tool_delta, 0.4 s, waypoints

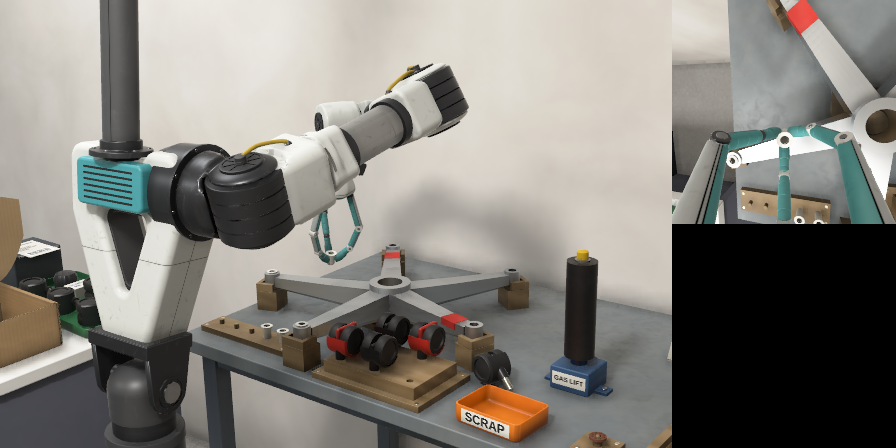R -33 611 1890, -7 98 20, 32 21 -92, 11, tips 0 -11 199, 11 6 199, -11 7 199. Base. Camera 727, -1 28 96, 100 4 0

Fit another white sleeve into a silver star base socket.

R560474508508501501489t500507498i490493496m509495497 B500500500
